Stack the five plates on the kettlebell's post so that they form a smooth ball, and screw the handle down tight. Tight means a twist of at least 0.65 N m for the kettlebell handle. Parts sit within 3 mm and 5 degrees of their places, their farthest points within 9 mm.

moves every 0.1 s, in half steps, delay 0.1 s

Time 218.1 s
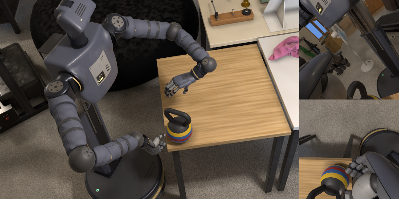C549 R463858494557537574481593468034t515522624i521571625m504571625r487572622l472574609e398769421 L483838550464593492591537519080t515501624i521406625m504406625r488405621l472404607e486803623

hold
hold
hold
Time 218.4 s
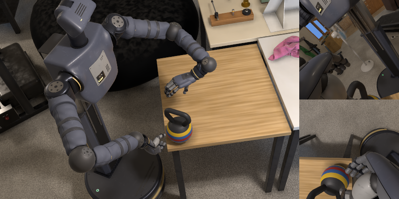C549 R463858494557537574481593468034t515522624i521571625m504571625r487572622l472574609e398769421 L483838550464593492591537519080t515501624i521406625m504406625r488405621l472404607e486803623

done
